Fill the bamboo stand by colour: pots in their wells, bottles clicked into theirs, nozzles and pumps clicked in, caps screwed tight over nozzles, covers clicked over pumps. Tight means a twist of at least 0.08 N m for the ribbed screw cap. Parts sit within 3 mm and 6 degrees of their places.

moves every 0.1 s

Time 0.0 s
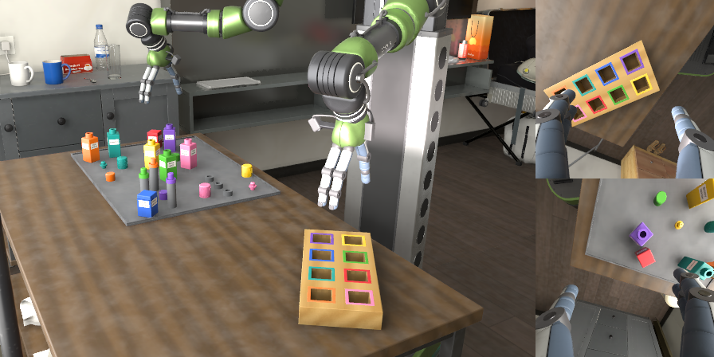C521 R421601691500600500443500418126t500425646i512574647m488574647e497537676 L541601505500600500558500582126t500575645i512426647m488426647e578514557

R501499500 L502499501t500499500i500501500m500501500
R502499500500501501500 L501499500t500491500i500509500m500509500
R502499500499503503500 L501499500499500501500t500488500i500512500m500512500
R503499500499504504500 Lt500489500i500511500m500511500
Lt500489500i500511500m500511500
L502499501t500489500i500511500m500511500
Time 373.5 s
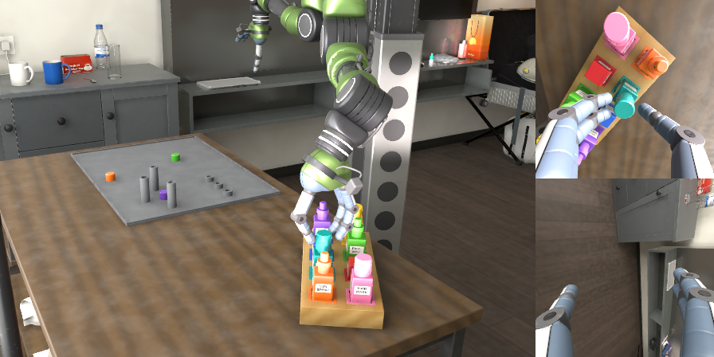C521 R483586794467577554459436566126t500425646i512574647m488574647e539549704 L529613481503600502417504444035t500527645i512475647m488474647e543544575

L500499500499441500500
L500499500498451500500
L500499500498469500500
L500499501
hold
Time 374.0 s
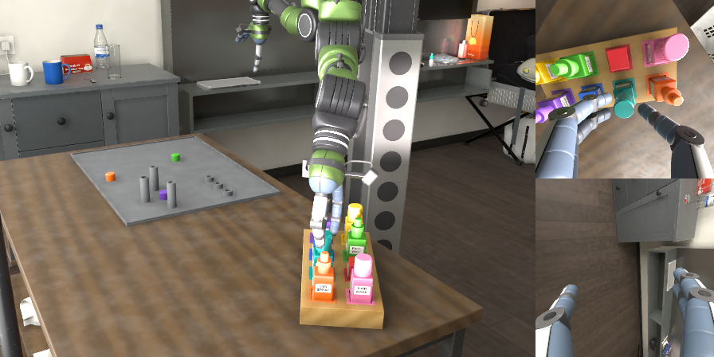C521 R483586794467577554459436566126t500425646i512574647m488574647e539549704 L528613481501600502468502405035t500527645i512475647m488474647e541546582

L500499500500499500500
hold
hold
L501499501
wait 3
L501501501t500497500i500505499m500504500
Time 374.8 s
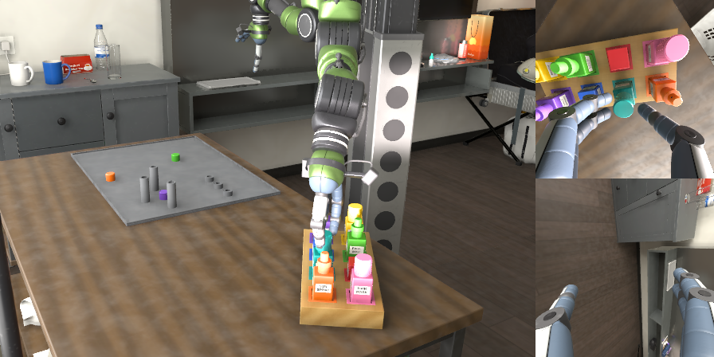C521 R483586794467577554459436566126t500425646i512574647m488574647e539549704 L528612481501600502469502405035t500527645i512475647m488474647e541546582

L501502501500503500500t500496500i500506499m500505500
L501502502500515500500t500496500i500505500m500505500
L500501502501530500500t500496500i500504500m500505500
L500501502501547500500t500496500i500503500m500504500
L500501501500558500500t500497499i500503499m500503499
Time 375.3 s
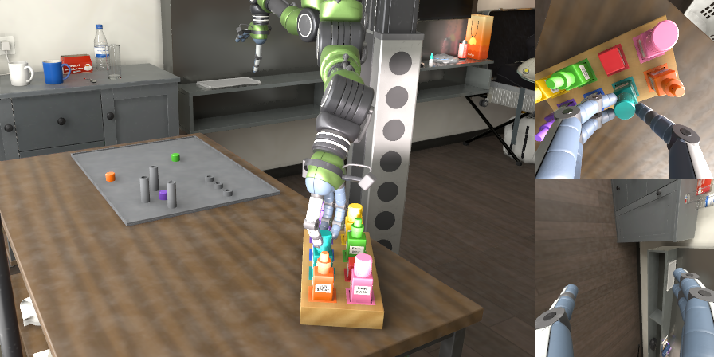C521 R483586794467577554459436566126t500425646i512574647m488574647e539549704 L528613481502600503442503418023t500522645i512481646m488481647e542545580

L500501501500565501500t500484494i500512496m500512496
L500500501500567501500t500472486i500521491m500520491
L500500501500568501500t500470483i500524489m500522490
L501499502500568501500t500471485
L501499502500568501500t500473487
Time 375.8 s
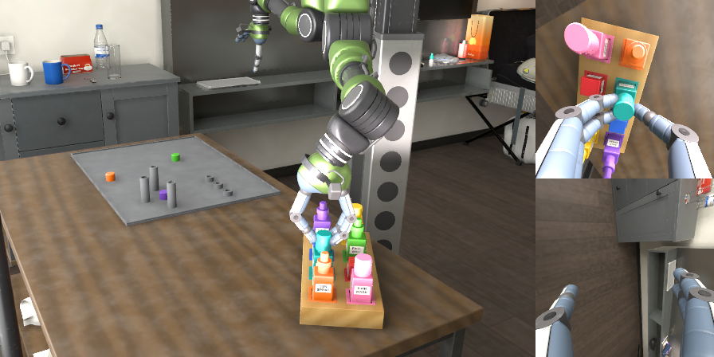C521 R483586794467577554459436566126t500425646i512574647m488574647e539549704 L528614482503600500400503505016t500517643i512483646m488484645e544539565

L501499502501567501500t500473486i500525489m500522490
L501499502501567500500
L501499502501567500500
L501498502501568500500
L501498502501567500500
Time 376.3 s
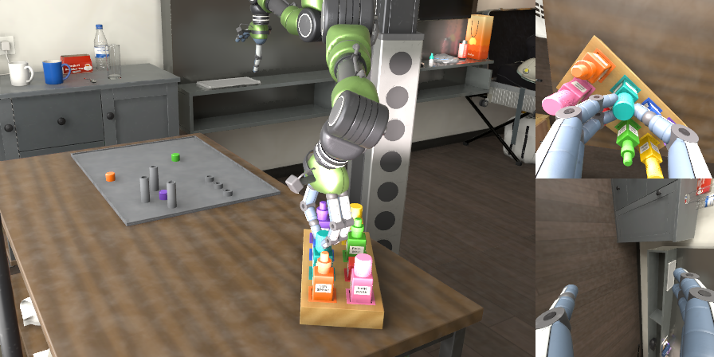C521 R483586794467577554459436566126t500425646i512574647m488574647e539549704 L529614482502600497452503588016t500518643i512483646m488485645e541527548

L501498502501567500500
L501499502501567500500t500474487i500524490m500521491
L501499502501568500500
L501499502501568500500
L501499502500568500500
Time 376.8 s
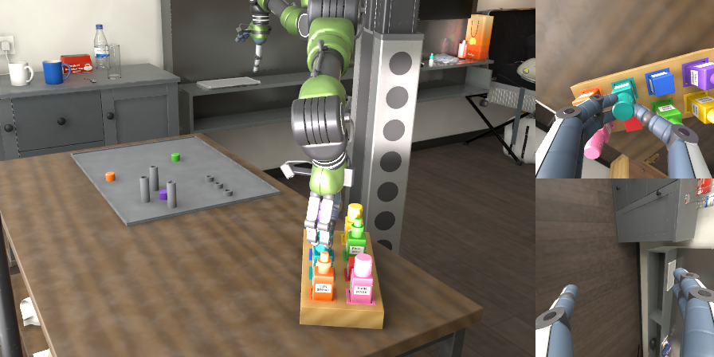C521 R483586794467577554459436566126t500425646i512574647m488574647e539549705 L529614482499600498550503586017t500518643i512483646m488484645e534525547

L501499502500567500500
L501499502500567499500t500475488
L501499502500568499500
L501499500499568499500
L501500500499568500500i500523490
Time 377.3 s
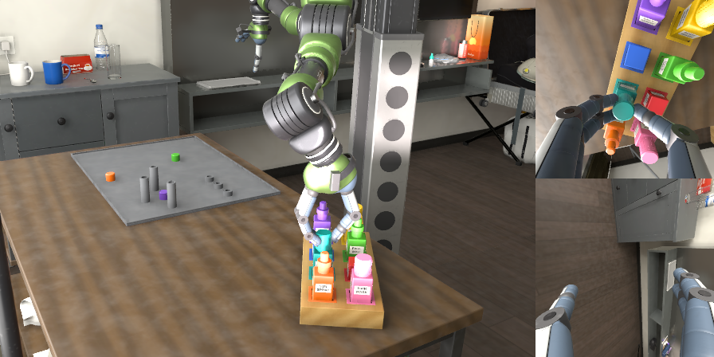C521 R483586794467577554459437566126t500425646i512574647m488574647e539549705 L529614482497600501600503502017t500518643i512483646m488485645e532536562

L501500499499568500500
L501500499499568500500
L500500500499568500500
L500500500498566501500
L500500500498560501500
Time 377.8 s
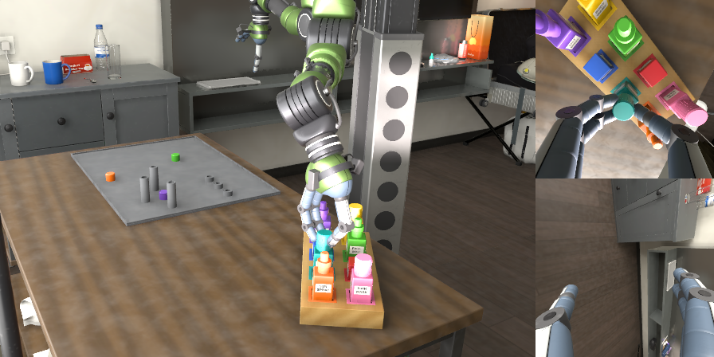C521 R483586794467577554459436566126t500425646i512574647m488574647e539549704 L529614482500600504554504416017t500518643i512483646m488485645e537544578

L500500499498550501500
L500500499498532501500
hold
Lt500476489m500520491
hold
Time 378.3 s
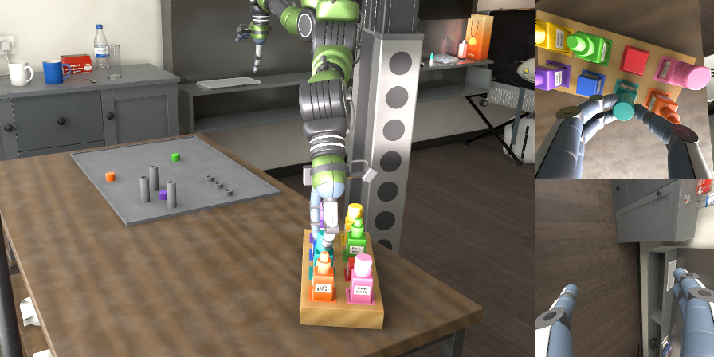C521 R483586794467577554459437566126t500425646i512574647m488574647e539549704 L529614481501600503510503401017t500518643i512483646m488485645e539546582

hold
L500499500t500487495i500512495m500510496
L500498500500497501500t500499500i500501500m500500501
L500498501500485501500t500501500i500499500m500499500
L501498501500470500500t500502500i500498500m500498500
L501499502499453500500t500503500i500497500m500497500
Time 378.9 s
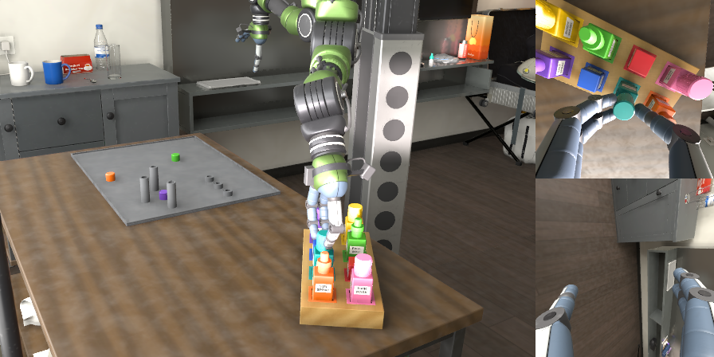C521 R483586794467577554459436566126t500425646i512574647m488574647e539549704 L529614481499600503532503405022t500521644i512481646m488482646e539546581

L501499501499441500500i500496500m500497500
L501499501499435500500t500502500
L501498500500433499500i500496500m500496500
L501498500500433499500t500502500m500496500
L501498500500432499500t500502501m500496501
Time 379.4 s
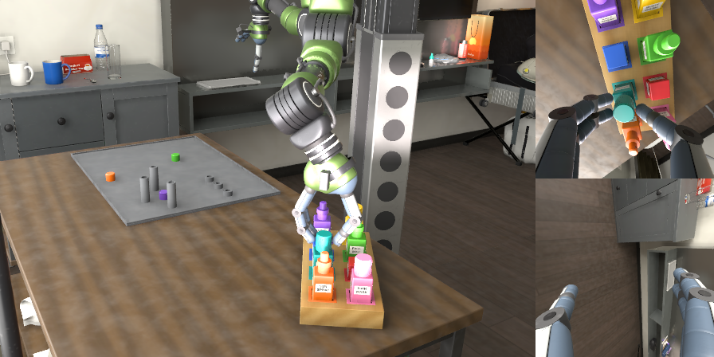C521 R483586794467577554459436566126t500425646i512574647m488574647e539549704 L529614482498600501596503474030t500524644i512476646m488477646e534541570

L501498501500432499500t500502501
L501498501500432500500t500502501i500499500
L500498502500433500500m500499500
L501498502500433500500
L501498502501433500500t500501500
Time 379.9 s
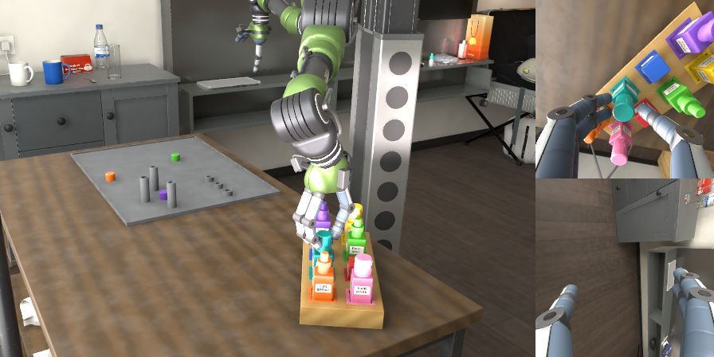C521 R483586794467577554459436566126t500425646i512574647m488574647e539549704 L529614482499600498572503569034t500526645i512475646m488475646e532529552

L501498501501433500500
L501498501500433500500
L501498501500433500500
L500498502500433501500
L500498502500433501500
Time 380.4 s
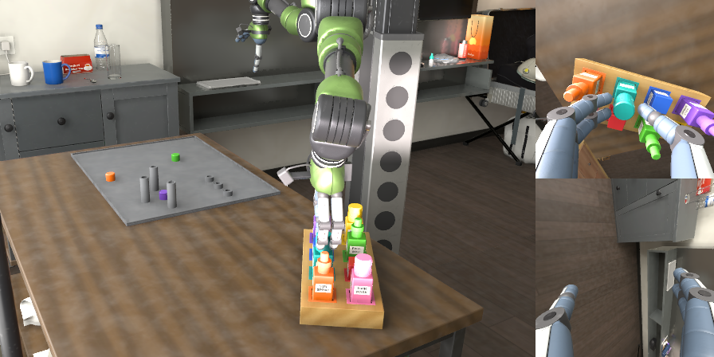C521 R483586794467577554459436566126t500425646i512574647m488574647e539549704 L529614482501600498479503598035t500527645i512475646m488475646e538523545

L500499502500433501500
L500499501500432501500
L500499501500432501500
L500498501500432500500
L500498501500433500500
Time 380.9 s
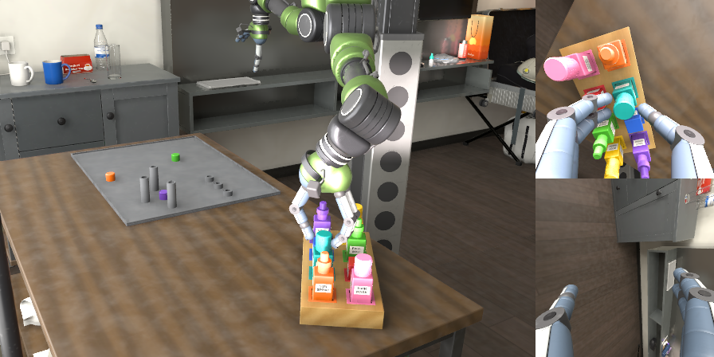C521 R483586794467577554459436566126t500425646i512574647m488574647e539549704 L528614482503600500405503532035t500527645i512475646m488475646e543534558

L501499501499433500500
L501499501499433500500
L501499501499433500500
L500499501499433500500
L500499501499434500500
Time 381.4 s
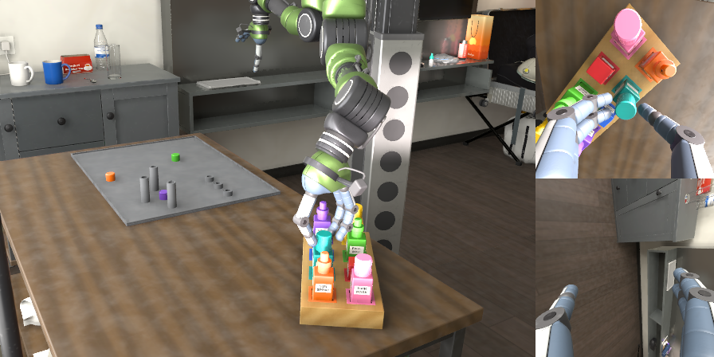C521 R483586794467577554459436566126t500425646i512574647m488574647e539549704 L529614482503600503423504436035t500527645i512475646m488475646e543544575

L500499500498441500500
L500498499498451500500
L500498500498469501500
L500499500499485501500
hold
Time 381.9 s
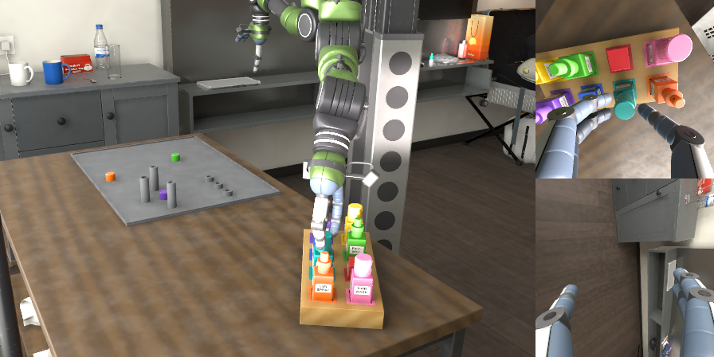C521 R483586794467577554459436566126t500425646i512574647m488574647e539549704 L529613481500600502469502405035t500527645i512475646m488475646e541546582

hold
hold
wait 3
L500500501t500495500i500504500m500505500
L500501501500502500500
L500501501500515500500i500504500m500505500
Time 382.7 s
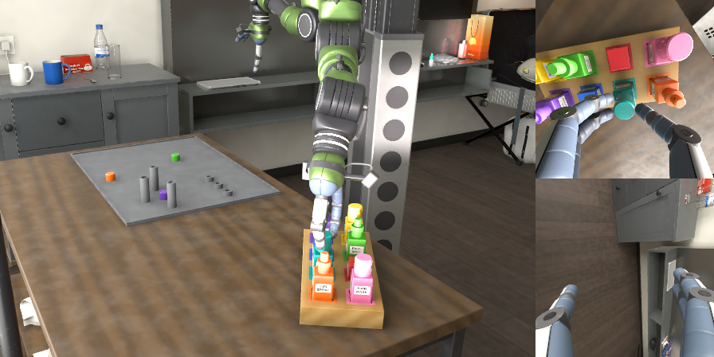C521 R483586794467577554459436566126t500425646i512574647m488574647e539549704 L528614481501600502467502405027t500523645i512478646m488479646e541546582

L500500501500530500500t500495500i500504500m500505500
L500500501500547500500i500504500m500503500
L500500501500558500500t500490497i500508498m500508498
L500501501500565500500t500478489i500517493m500517493
L500501501500567500500t500472485i500522491m500523490
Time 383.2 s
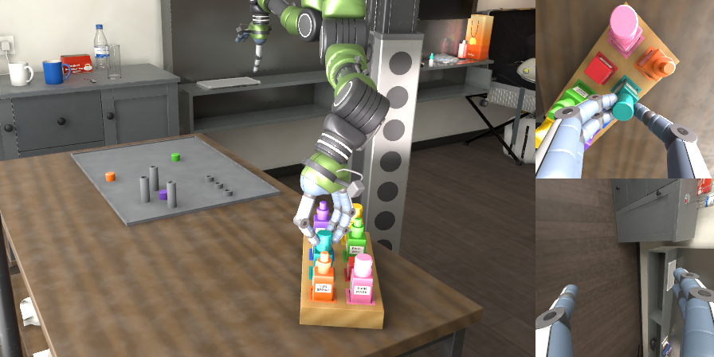C521 R483586794467577554459436566126t500425646i512574647m488574647e539549704 L528614482503600501411503455018t500517644i512482646m488483646e543544575

L500500501500568501500t500477488i500519492m500520491
L500500501500568501500t500478490i500520493m500520492
L500500502501568501500
L500500502501567501500i500520492
L501500502501567500500
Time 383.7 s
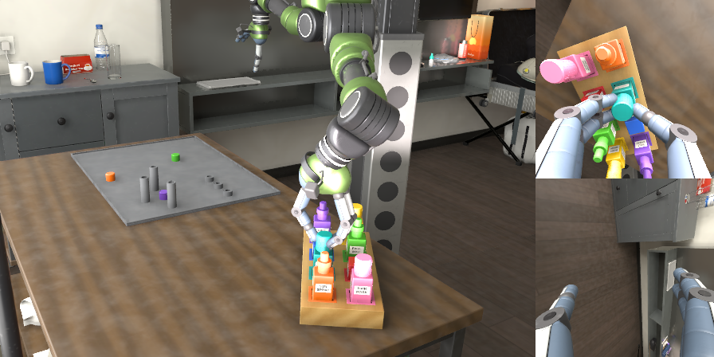C521 R483586794466577554459436566126t500425646i512574647m488574647e539549704 L528615482503600498415503553017t500517644i512482646m488483646e543534558

L501499502501567500500
L501499502501567500500
L501499502501567500500
L501499502501567500500t500479491i500519493m500519493
L501499502501568500500
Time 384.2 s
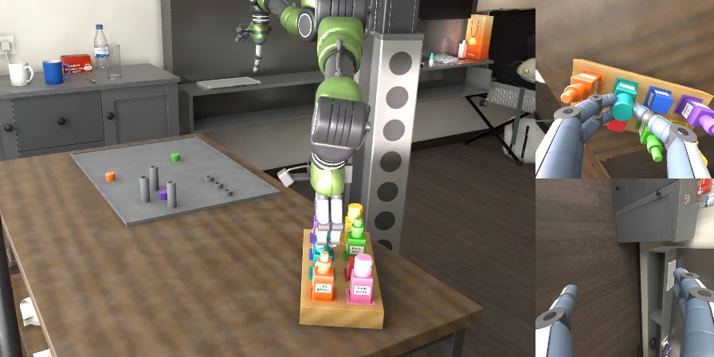C521 R483586794467577554459436566126t500425646i512574647m488574647e539549704 L529615482500600497501503600017t500517644i512482646m488483646e538523545

L501500502501568500500i500518493
L501500501501568500500m500518493
L501500501501567500500t500480491i500517493m500517493
L502500501500567500500i500517494
L501500501500567500500t500481492i500516494
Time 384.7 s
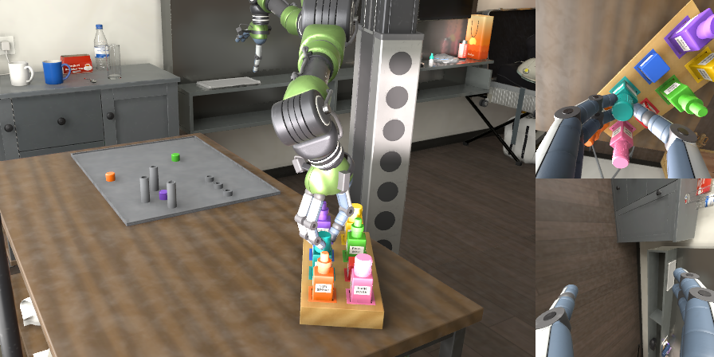C521 R483586794467577554459436566126t500425646i512574647m488574647e539549704 L529615482497600499586503551017t500517644i512482646m488483646e532529551

L502500501499568499500m500516494
L501500500499568499500
L501500500499568500500
L500500500499567500500
L500500500499567500500
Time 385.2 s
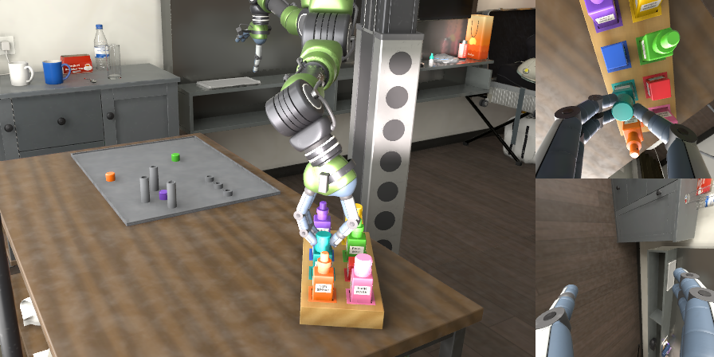C521 R483586794467577554459436566126t500425646i512574647m488574647e539549704 L529615482498600502588503453017t500517644i512482646m488483646e534540569

L500500500499568500500
L500500500499567501500
L500500499498560501500
L500500499498549501500
L500499499498531501500
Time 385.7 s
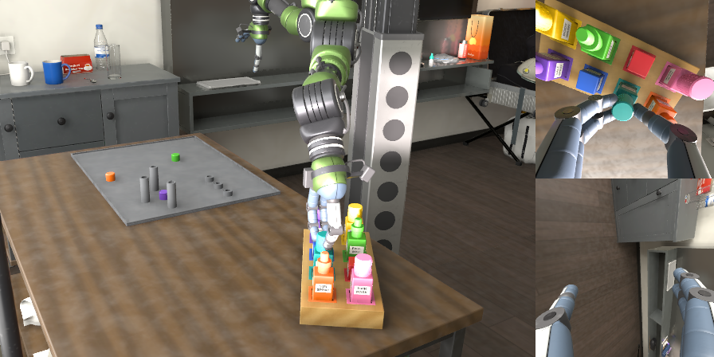C521 R483586794467577554459437566126t500425646i512574647m488574647e539549704 L529615481501600503518503402017t500517644i512482646m488483646e539545581

hold
hold
hold
hold
Lt500490496i500508497m500508497
L500498501500498501500t500499500i500501500m500501500
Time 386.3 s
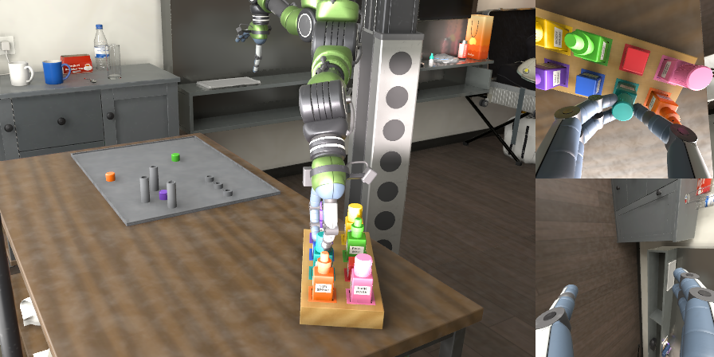C521 R483586794467577554459436566126t500425646i512574647m488574647e539549704 L529615481500600502511502401018t500518644i512482646m488483646e539546582

L500498501500486501500t500501500i500499500m500499500
L501498502500471500500t500502500i500498500m500498500
L501499502500454500500t500503500i500496500m500497500
L501499502500443499500t500505500i500495500m500494500
L501498500500436499500t500506500
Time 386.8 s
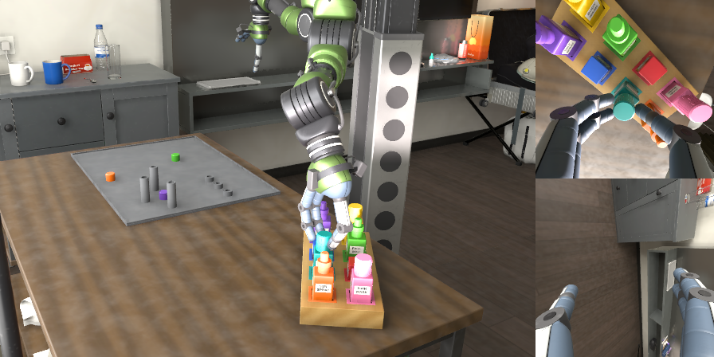C521 R483586794467577554459436566126t500425646i512574647m488574647e539549704 L529615482498600503563503422029t500523645i512477646m488478646e537545579

L501498500499434499500m500496500
L501498500499434500500t500502500
L501498501500434500500t500501501i500499501
L501497501500434500500
L501497501501434499500i500499500
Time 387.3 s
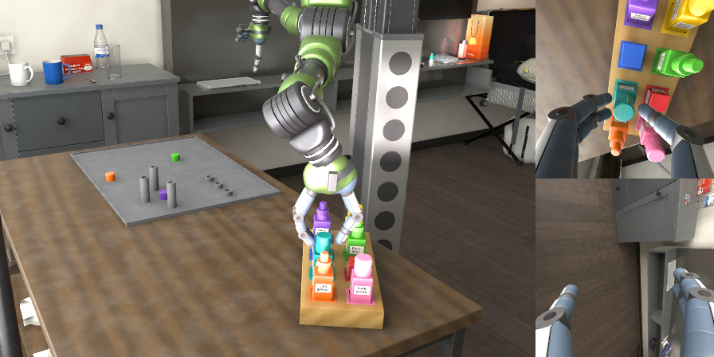C521 R483586794467577554459436566126t500425646i512574647m488574647e539549704 L529615482497600499599503511035t500527645i512475647m488475646e532537563

L501498501501434499500
L501498501501434500500
L501498502500434500500
L500498502500434500500
L501497502500434500500
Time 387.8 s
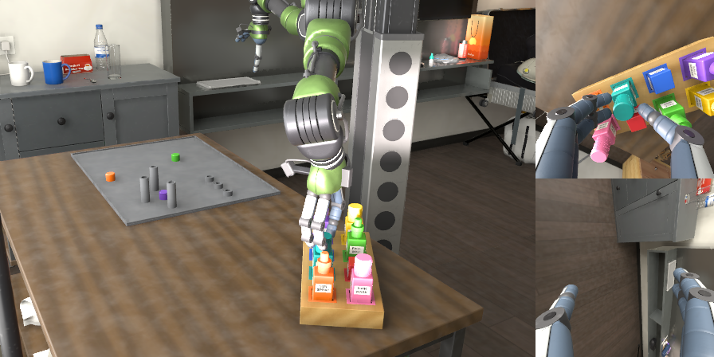C521 R483586794467577554459436566126t500425646i512574647m488574647e539549704 L528614482499600498544502590035t500527646i512474646m488475646e533525547

L501497502500434500500
L501498501500434500500
L500498501500434501500
L500498501500435501500
L500498501500436501500
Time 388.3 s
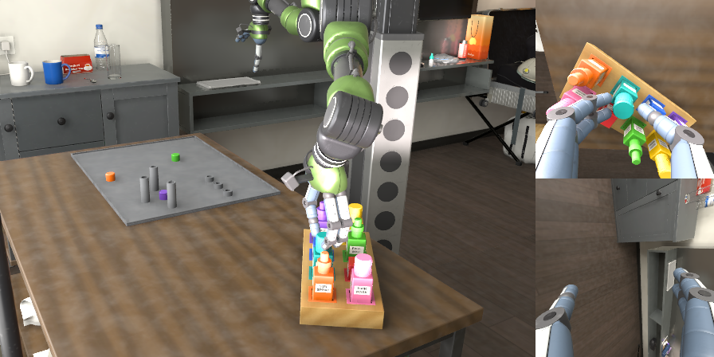C521 R483586794467577554459436566126t500425646i512574647m488574647e539549704 L528614482502600498448503585035t500527646i512474646m488475646e540526548

L500498501500442501500
L500499502500452501500
L501499502500469501500
hold
hold
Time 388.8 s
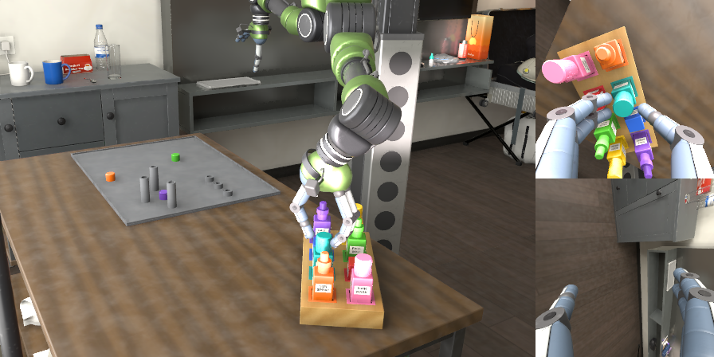C521 R483586794467577554459436566126t500425646i512574647m488574647e539549704 L528614482502600499411502545035t500527646i512474646m488475646e544534557

hold
hold
L500499501
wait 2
L500500501t500495500i500504500m500504500
L500502500
Lt500495500i500504500m500504500
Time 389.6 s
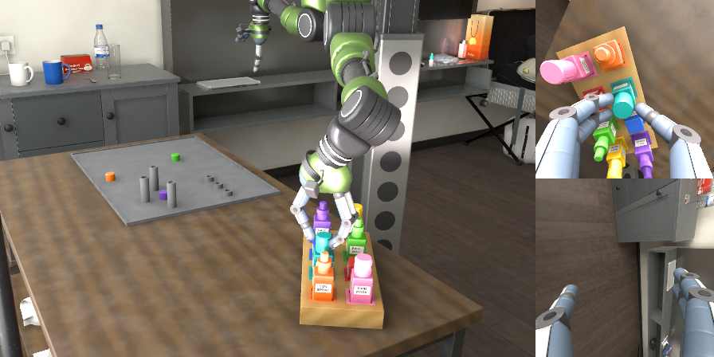C521 R483586794467577554459436566126t500425646i512574647m488574647e539549704 L528614482502600499411502546028t500523646i512477646m488478646e543534557

Lt500495500i500504500m500504500
Lt500495500i500504500m500504500
L501499501500502500500t500495500i500504500m500504500
L501499501500514500500t500499500i500500501m500499500
L501500501500530500500t500493497i500505498m500505498
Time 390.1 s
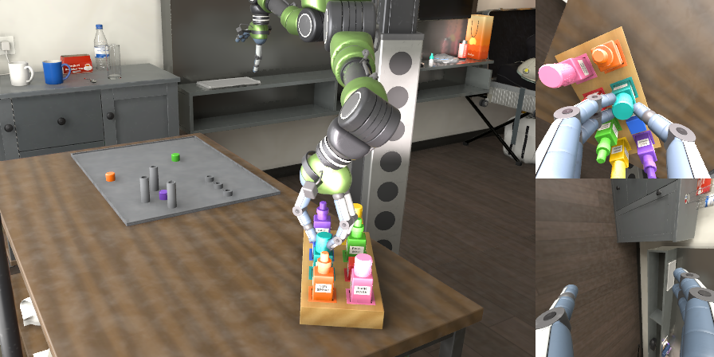C521 R483586794467577554459436566126t500425646i512574647m488574647e539549704 L528615482502600499415502553022t500519646i512480647m488480647e543533556

L501501501500547499500t500486494i500510496m500510496
L501502502500558500500t500482492i500514495m500514495
L501501502500564500500
L501501502500566500500
L501500502501567500500t500485494i500514495
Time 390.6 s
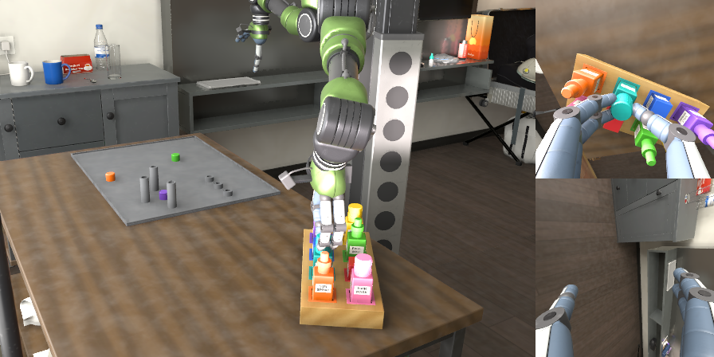C521 R483586794467577554459436566126t500425646i512574647m488574647e539549704 L529615482500600497489503599018t500516644i512481646m488481646e539523544

L501500502501567499500
L502500501501567499500
L502501501500567499500
L502501501500567500500
L502500501500566500500
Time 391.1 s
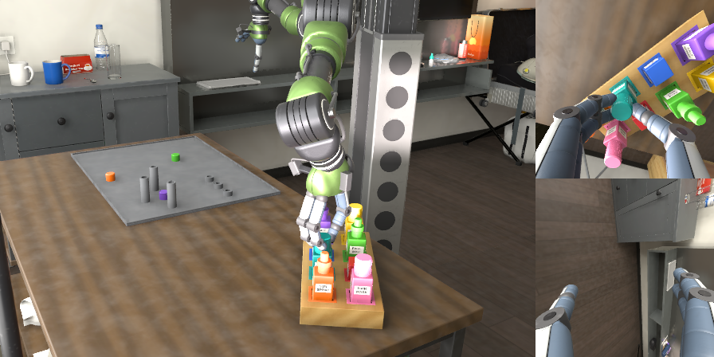C521 R483586794467577554459436566126t500425646i512574647m488574647e539549704 L529615481498600499578502562018t500516644i512481646m488482646e532526548

L501500501499560499500
L501500501499550499500
L501500501499532499500
hold
hold
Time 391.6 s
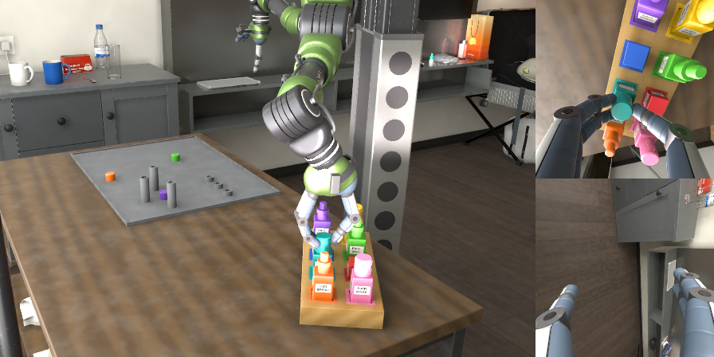C521 R483586794467577554459436566126t500425646i512574647m488574647e539549704 L529615481498600500599502511018t500516644i512481646m488482646e532535560

hold
hold
L500500500500511500500
L500500500500521500500
L500500500500529500500
L500500501500529500500
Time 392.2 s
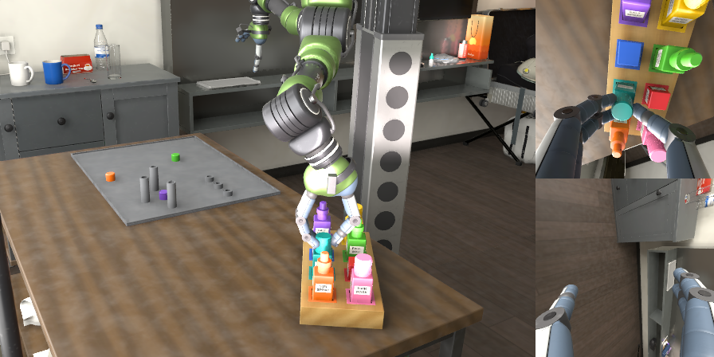C521 R483586794467577554459436566126t500425646i512574647m488574647e539549704 L529615481498600501600502492017t500516644i512481646m488483645e532537563

L500500501500521500500
hold
Li500516494m500509497
L501500502
hold
Lt500489496i500513496m500506498
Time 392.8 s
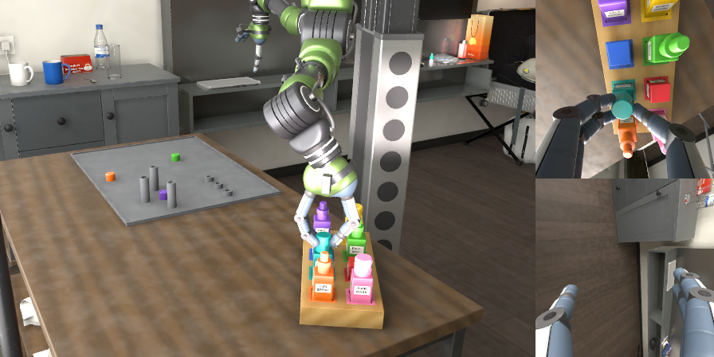C521 R483586794467577554459436566126t500425646i512574647m488574647e539549704 L529615481498600501597502474017t500516644i512480646m488485645e533539567

Lt500496499i500504499m500502500
L501499502t500501500i500499500m500499500
Lt500502500i500498500m500498500
L500498501t500503500i500497500m500496500
L500498500499497500500t500504500i500496500m500495500
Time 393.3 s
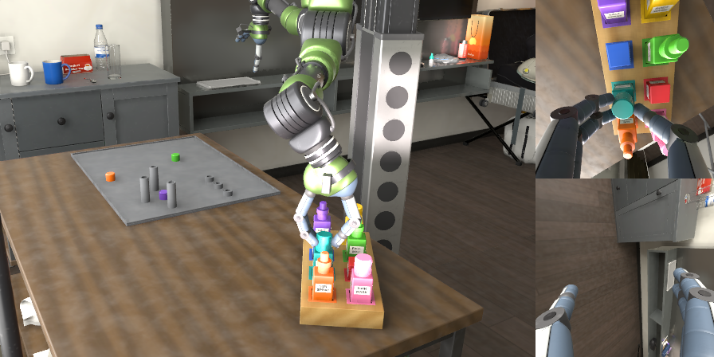C521 R483586794467577554459436566126t500425646i512574647m488574647e539549704 L529615481498600501597502474023t500520645i512477646m488482645e533539567

L500498500499494500500t500510500i500493500m500490501
L500498501500490500500i500496500m500491501
L499499501500488500500i500497500
L499499501500488500500t500502501i500499500
L500500501500490500500m500498501
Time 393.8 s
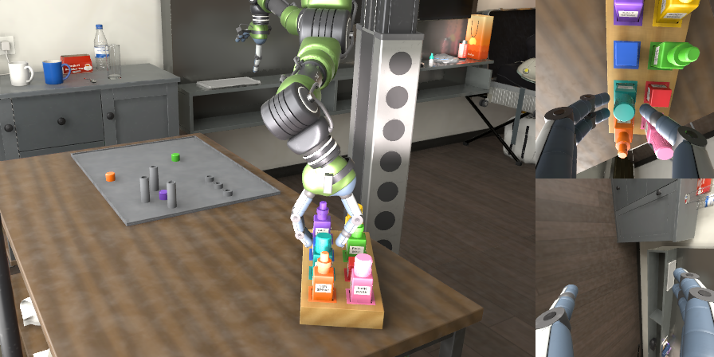C521 R483586794467577554459436566126t500425646i512574647m488574647e539549704 L529615481498600500599502489040t500529645i512471647m488473646e532538565

L501503501t500501500
L501508502
L501513502
L501515501
L501515501
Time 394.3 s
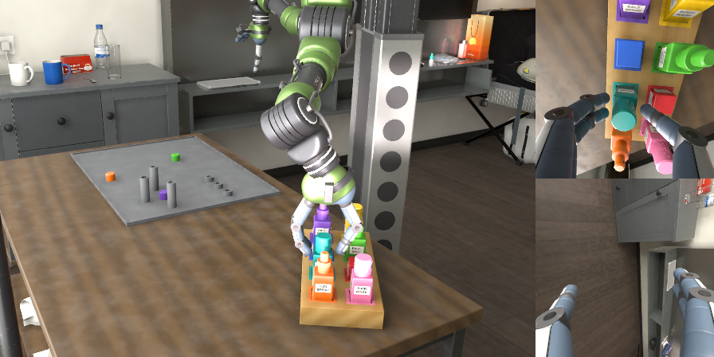C521 R483586794467577554459436566126t500425646i512574647m488574647e539549704 L529620481498600501600502493041t500530645i512471647m488471647e532536562

L501512501
L500507501
hold
hold
hold
Lt500497500i500504500m500505500
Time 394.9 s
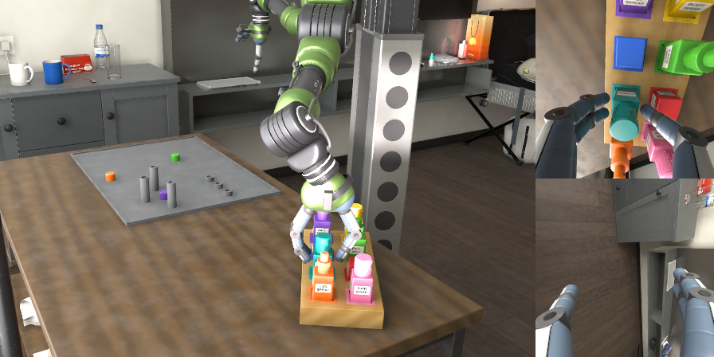C521 R483586794467577554459436566126t500425646i512574647m488574647e539549704 L529623481498600500600502493041t500530645i512472647m488471647e531535561

Lt500496500i500505500
Lt500496500i500505500m500506500
Lt500496500i500505500m500506500
Lt500496500i500505500m500506500
Lt500501500i500502500m500501499
